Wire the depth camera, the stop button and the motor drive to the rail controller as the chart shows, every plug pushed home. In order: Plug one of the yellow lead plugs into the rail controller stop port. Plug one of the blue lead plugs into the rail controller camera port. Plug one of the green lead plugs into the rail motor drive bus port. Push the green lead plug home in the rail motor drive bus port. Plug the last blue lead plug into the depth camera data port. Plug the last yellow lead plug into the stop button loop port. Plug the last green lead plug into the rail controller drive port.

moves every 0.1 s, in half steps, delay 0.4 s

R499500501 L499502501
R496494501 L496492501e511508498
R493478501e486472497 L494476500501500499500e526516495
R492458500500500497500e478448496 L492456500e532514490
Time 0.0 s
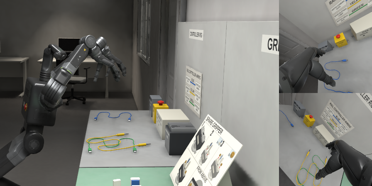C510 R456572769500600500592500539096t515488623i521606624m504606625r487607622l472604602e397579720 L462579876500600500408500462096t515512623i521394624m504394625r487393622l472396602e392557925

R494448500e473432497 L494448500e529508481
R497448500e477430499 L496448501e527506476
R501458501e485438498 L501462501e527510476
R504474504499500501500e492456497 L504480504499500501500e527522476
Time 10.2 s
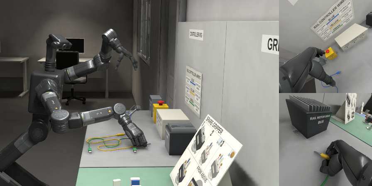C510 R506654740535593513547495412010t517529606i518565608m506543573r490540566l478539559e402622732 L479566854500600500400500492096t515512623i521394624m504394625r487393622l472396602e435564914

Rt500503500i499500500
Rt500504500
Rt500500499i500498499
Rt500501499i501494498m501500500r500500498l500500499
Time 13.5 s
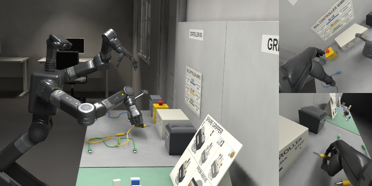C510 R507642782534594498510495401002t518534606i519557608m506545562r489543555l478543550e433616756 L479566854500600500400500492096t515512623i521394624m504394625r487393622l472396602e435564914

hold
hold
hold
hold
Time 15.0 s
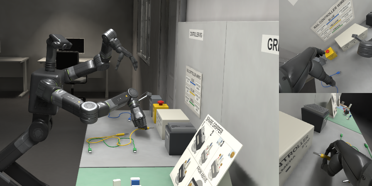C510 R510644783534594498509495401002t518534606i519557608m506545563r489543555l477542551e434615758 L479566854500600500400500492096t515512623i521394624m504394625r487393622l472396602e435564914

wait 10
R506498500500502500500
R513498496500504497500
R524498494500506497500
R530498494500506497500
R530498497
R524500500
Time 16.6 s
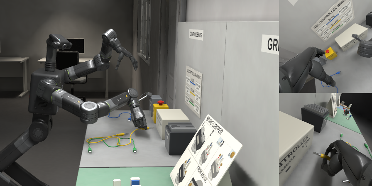C510 R511644783534594498508495400002t518534606i519557608m506545563r489543555l477542551e435615759 L479566854500600500400500492096t515512623i521394624m504394625r487393622l472396602e435564914

R520500501
R517500504
R513500505
R508500503
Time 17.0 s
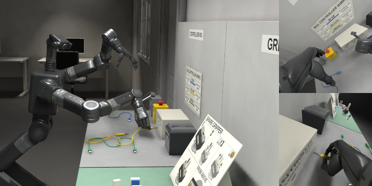C510 R517643782535594497505495400002t518534606i519557608m506545563r489543555l477542551e437614762 L479566854500600500400500492096t515512623i521394624m504394625r487393622l472396602e435564914

hold
hold
hold
R499500501
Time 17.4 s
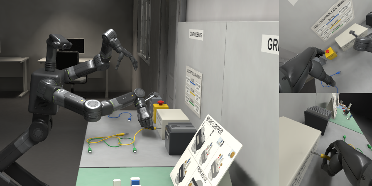C510 R520643782535594497505495400002t518534606i519557608m506545563r489543555l477542551e438614765 L479566854500600500400500492096t515512623i521394624m504394625r487393622l472396602e435564914

hold
hold
hold
hold
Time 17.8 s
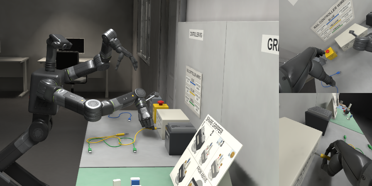C510 R521643782535594497505495400002t518534606i519557608m506545563r489543555l477542551e438614765 L479566854500600500400500492096t515512623i521394624m504394625r487393622l472396602e435564914

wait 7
R501500501
R506500503t501508496i501492495r500500501l501500500
R513500505i501491495
R515500505
R517498504t502509496
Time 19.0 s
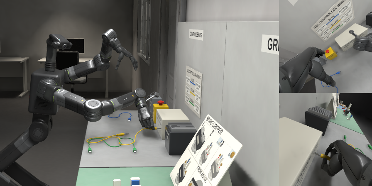C510 R521643782535594497505495400002t518534606i519557608m506545563r489543555l477542551e439614765 L479566854500600500400500492096t515512623i521394624m504394625r487393622l472396602e435564914

R514498503t502511495i502489494
R508500503t503513493i503487492
Rt503515492i503486491
Rt504516491i504484490
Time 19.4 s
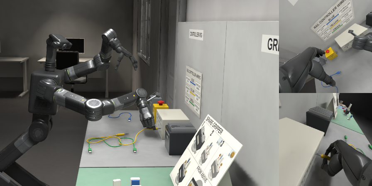C510 R524643782535594497505495400002t517534606i518557608m506545563r489543556l478542551e440613767 L479566854500600500400500492096t515512623i521394624m504394625r487393622l472396602e435564914

Rt504518490i504483489
hold
Rt502509495i502491495
R501498501t499500500i500499500
R499498501t500499500i500501500
Rt500498500i500501500
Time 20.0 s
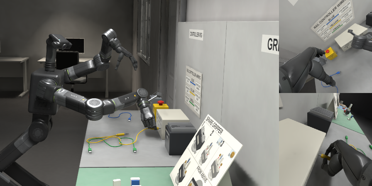C510 R524644782535594497505495400001t517534606i518557608m506545563r489543556l478542551e440613768 L479566854500600500400500492096t515512623i521394624m504394625r487393622l472396602e435564914

R494502503500500497500t501497499i500501499
R487502501500498492500t501497500i500502499
R476502500501496483500t500495500i499507499m500499504r500498503l500499503
R465504500501494477500t500498501i499507500m500499506r500499503e467516449
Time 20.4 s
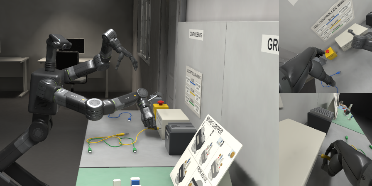C510 R525643782535594497505495400004t517533606i518559609m506545563r489543556l478542551e440613768 L479566854500600500400500492096t515512623i521394624m504394625r487393622l472396602e435564914

R462506500502494476500i499504500m500500506r500498506l501498506
R467506500501496480500m500500506r500499504
R480502502501496486500i500499500m500500505r500500504l500500503
Rm500499504r500500502l500500502
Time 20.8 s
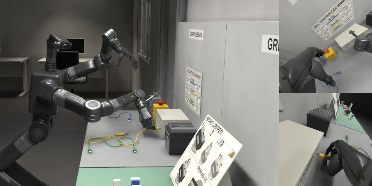C510 R521644782544590498507495400011t517528606i518565608m506544566r490542558l478541553e436616762 L479566854500600500400500492096t515512623i521394624m504394625r487393622l472396602e435564914

R497500503m500500502r500500502
Rm500500501r500500502
Rr500500502l501500501
hold
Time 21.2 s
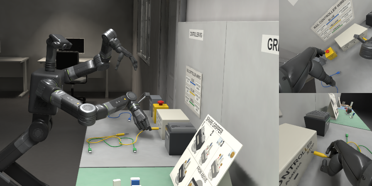C510 R517644782553585500509495401011t517529607i517565608m506544573r490541563l478540558e432618756 L479566854500600500400500492096t515512623i521394624m504394625r487393622l472396602e435564914

Rr500499501
hold
Rt500502500i500497500
R496500501t500505500i500495500
hold
Ri500495500
Ri500495500
Rt500501500i500495500
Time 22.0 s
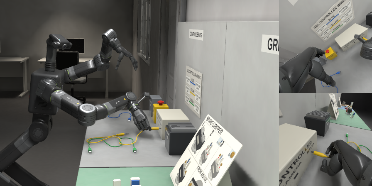C510 R517644782552585500509495401009t517530607i518564608m506544574r490540566l479539559e432618756 L479566854500600500400500492096t515512623i521394624m504394625r487393622l472396602e435564914

R501500501t501502500i501495500
R504500502t500503500i500499500
R508500503t500503500
R514500506t500499499i500498499
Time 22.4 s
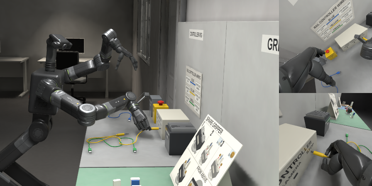C510 R517644782553585501509495401001t517534607i518558608m506544574r490540566l479539559e431618756 L479566854500600500400500492096t515512623i521394624m504394625r487393622l472396602e435564914

R520500507t501503497i501493496m500500499r500500499l500500499
R522500507t502507495i502490494m500500497r500500497l500500497
R522500507t503512494i503487493l501500497
R522498507t504511495m500500497r500500497
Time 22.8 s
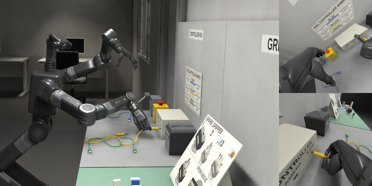C510 R518644782552585500509495401000t517536607i518557609m506544574r490540566l479539559e432618757 L479566854500600500400500492096t515512623i521394624m504394625r487393622l472396602e435564914

R522498507m500500497r500500497l501501498
R517500506m500500497l500500498
R508500506m500500497r500500497l500500498
R496500504m500500497r500501497l500500498
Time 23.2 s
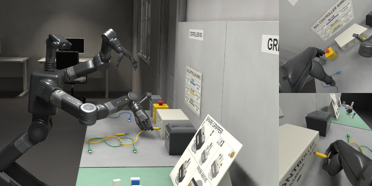C510 R520644782552585500509495401000t514535605i518557608m507544571r490540563l479539557e434618759 L479566854500600500400500492096t515512623i521394624m504394625r487393622l472396602e435564914

R486500502
R483500502m500500497r500501497l500501498
R481500503
hold
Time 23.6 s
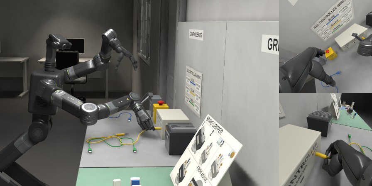C510 R522644782552585500509495401000t514535605i518557608m507544567r490540560l479540554e434618759 L479566854500600500400500492096t515512623i521394624m504394625r487393622l472396602e435564914

R494496503t501510494i502489493m500501498r500501499l500501499
R501494504
R507494505r500501499
R511494506t501510495i501488494r500501499
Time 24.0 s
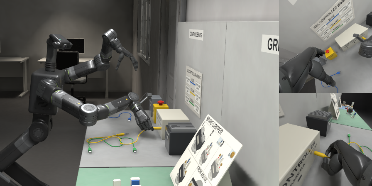C510 R520645782552585501509495401000t518537606i519554607m507544564r490541557l478541552e433618758 L480566854500600500400500492096t515512623i521394624m504394625r487393622l472396602e435564914

R511494506
R504494504
R496496504
R494496503
